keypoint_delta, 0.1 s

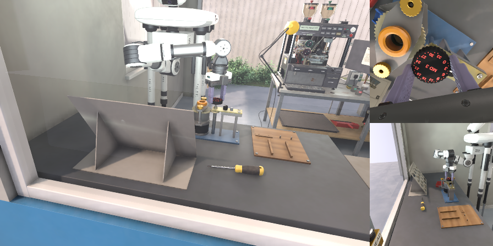R 157 335 970, 1 100 0, 85 0 53, 55. Base. Camera 517, 2 43 90, 100 -4 0

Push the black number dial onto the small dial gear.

R500503499514500509486500491 B500500500
